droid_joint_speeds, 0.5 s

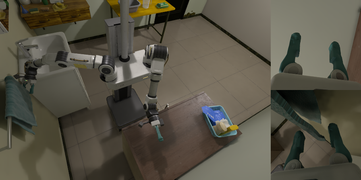R joints 114 77 -17 44 -103 -74 65, -102 -754 882, 65 -49 -58, -60 -80 0, 47. L joints -28 45 3 100 23 -55 58, 612 -78 1011, 98 -20 -4, 2 31 -95, 57. Torso joints 639. Camera 696 -326 1741, -48 30 -83, 43 90 7

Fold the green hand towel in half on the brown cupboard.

[0.00, 0.01, 0.00, -0.01, 0.00, 0.00, 0.01, 0.90, 0.00, 0.00, 0.00, 0.00, 0.00, 0.00, 0.00, 0.21, 0.000]
